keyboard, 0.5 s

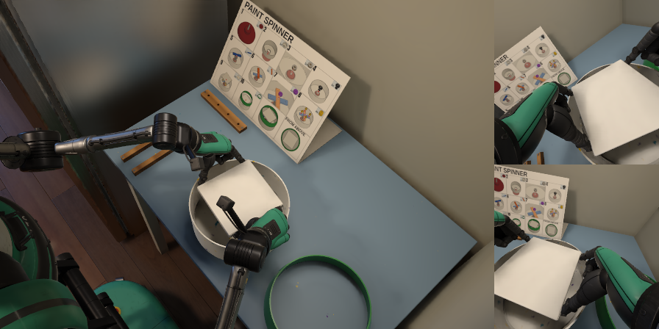R 33 942 436, -25 88 40, 84 0 54, 72, tips 12 -12 123, 14 106 123, 6 43 74, -10 40 66, -19 34 60. L -54 940 572, 9 99 -14, -84 0 -54, 72, tips 12 12 123, 13 -106 123, 6 -44 74, -10 -41 66, -20 -34 61. Base. Camera 1096, 1 85 53, 100 -1 0

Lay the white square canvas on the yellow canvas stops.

R> d6 r2 s10 x1 L> a7 r2 w10
